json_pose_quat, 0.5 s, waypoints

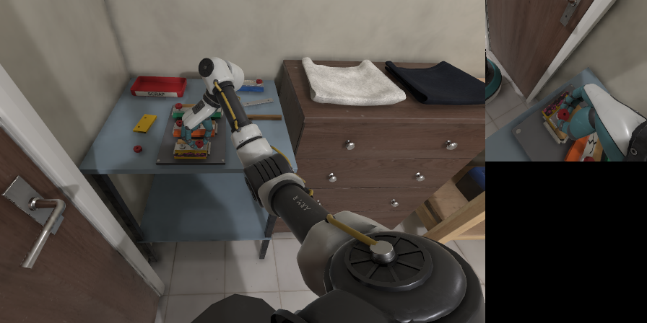R 578 -308 57, 0 0 -100, 27 96 0, 18, tips 15 31 124, 24 65 125, 5 63 124, -10 43 56, -22 42 51. Base. Head -39 44. Camera 87 -57 556, 51 -45 -73, -63 -77 4
{"arm": {"position": [0.578, -0.308, 0.057], "rotation": [0.000, -0.138, -0.990, 0.001], "gripper": 0.018, "thumb": [0.015, 0.031, 0.124], "index": [0.024, 0.065, 0.125], "middle": [0.005, 0.063, 0.124], "ring": [-0.010, 0.043, 0.056], "little": [-0.022, 0.042, 0.051]}, "base": [0.000, 0.000, 0.000], "head": [-0.688, 0.771]}

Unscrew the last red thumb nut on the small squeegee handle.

{"arm": {"position": [0.577, -0.307, 0.057], "rotation": [0.001, -0.306, -0.952, 0.004], "gripper": 0.033, "thumb": [0.015, 0.022, 0.124], "index": [0.024, 0.072, 0.125], "middle": [0.005, 0.071, 0.124], "ring": [-0.010, 0.041, 0.057], "little": [-0.021, 0.041, 0.051]}, "head": [-0.686, 0.772]}
